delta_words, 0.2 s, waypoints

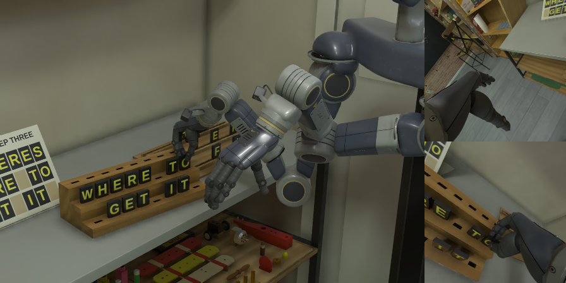R -61 737 1819, -6 100 6, -69 -8 72, 8, tips 15 34 124, 23 58 125, 6 57 125, -10 43 56, -22 42 51. L 61 582 1243, 0 100 0, 91 0 42, 96, tips 15 12 123, 21 -106 124, 4 -106 125, -13 -107 122, -28 -104 102. Base. Camera 843, 1 36 93, 100 -2 0

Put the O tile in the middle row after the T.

R up 9 open 10t500494500i500506500m500507500r500498503l501500500 L right 0 tipaway 0 B500500500
